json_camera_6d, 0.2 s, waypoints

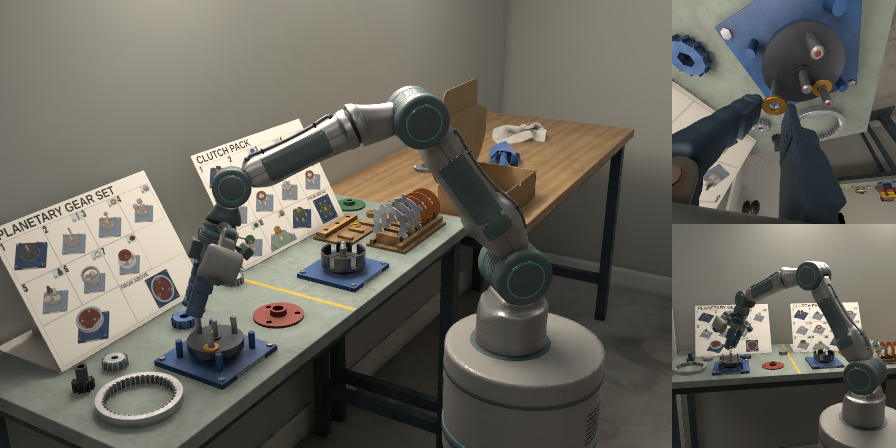R -271 164 1614, -30 95 11, 31 21 -93, 28. Base. Camera 838, -2 -93 -36
{"arm": {"position": [-0.271, 0.164, 1.614], "rotation": [0.901, 0.246, 0.358, 0.313, 0.207, -0.927], "gripper": 0.028}, "base": [0.000, 0.000, 0.000]}

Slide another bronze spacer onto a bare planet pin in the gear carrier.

{"arm": {"position": [-0.273, 0.169, 1.617], "rotation": [0.902, 0.246, 0.355, 0.312, 0.198, -0.929], "gripper": 0.023}, "base": [0.000, 0.000, 0.000]}
